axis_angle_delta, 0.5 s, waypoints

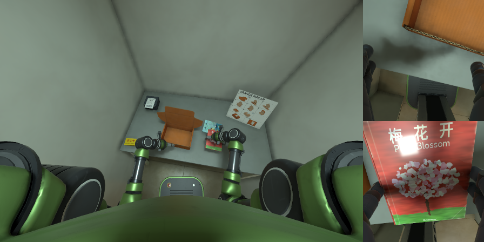R 415 -240 908, 19 -2 -98, -24 -97 -3, 110, tips 0 -61 146, 12 66 147, -12 66 147. L 385 134 891, 27 0 -96, 0 -100 0, 126, tips 0 75 145, 12 -74 147, -12 -74 147. Base. Head 0 60. Camera 97 0 1744, 50 0 -87, 0 -100 0

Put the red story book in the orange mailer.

right position: 3.2 19.0 -0.3; rotation: 0.08 0.99 0.11 9.0; gripper: 9.5; thumb: 0.0 1.3 0.2; index: 0.0 -1.3 0.3; middle: 0.0 -1.1 0.3
left position: 0.1 0.0 0.0; thumb: 0.0 -0.1 0.0; index: 0.0 0.0 0.0; middle: 0.0 0.0 0.0
base: 0.0 0.0 0.0
